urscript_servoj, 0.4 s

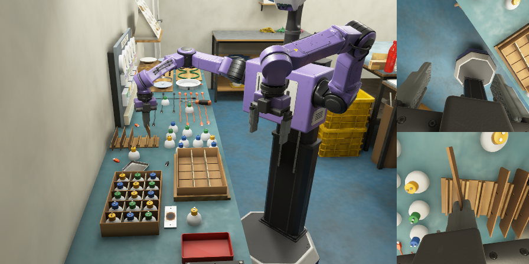R joints 122 78 53 99 -54 -101 -14, 477 -447 120, 0 0 -100, 90 -44 1, 2. L joints 156 15 17 81 8 -96 43, 536 243 338, 0 0 -100, 0 -100 0, 94. Torso joints 737. Base. Camera 1312 730 778, -63 -64 -44, -71 70 1
servoj([2.1369, 1.3584, 0.9208, 1.7277, -0.9362, -1.7544, -0.2427]) # right
rq_move(250) # right
servoj([2.7289, 0.2630, 0.2939, 1.4195, 0.1463, -1.6678, 0.7475]) # left
rq_move(0) # left
set_torso([0.737])
set_base([0.000, 0.000, 0.0000])

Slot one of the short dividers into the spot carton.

servoj([2.1356, 1.2941, 0.9257, 1.9107, -0.9394, -1.7247, -0.3739]) # right
rq_move(255) # right
set_base([0.000, 0.000, 0.0002])
